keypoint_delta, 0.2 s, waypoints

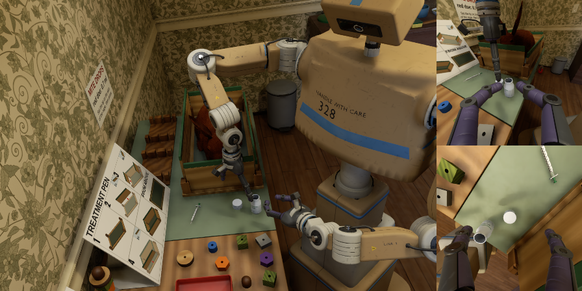R -44 884 894, 0 100 0, -64 0 77, 126, tips 0 -74 146, 0 73 147. L 76 845 779, -49 26 83, 86 0 50, 24, tips 0 20 146, 0 -20 146. Base. Camera 984, -7 61 79, 99 12 0

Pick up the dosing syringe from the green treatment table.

R483504498450500504549500494t500517500i500480500 L500500500504500502497500498t500501500i500500500
